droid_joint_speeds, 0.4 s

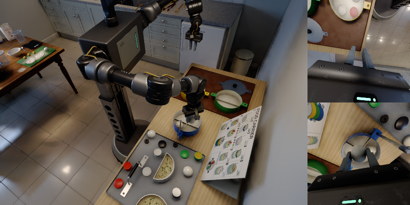R joints 93 10 -116 82 -65 7 31, 559 -114 147, -1 0 -100, -75 -66 0, 43. L joints 124 60 -123 128 -78 11 -125, 403 395 293, 0 0 -100, -99 15 0, 22. Torso joints 881. Base. Camera 669 -748 1013, -33 58 -75, 91 42 -7

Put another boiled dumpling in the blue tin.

[-0.33, -0.12, -0.20, -0.36, 0.28, -0.10, -0.17, 0.63, 0.00, 0.00, 0.00, 0.00, 0.00, 0.00, 0.00, 0.80, 0.000, 0.000, 0.000, 0.000]
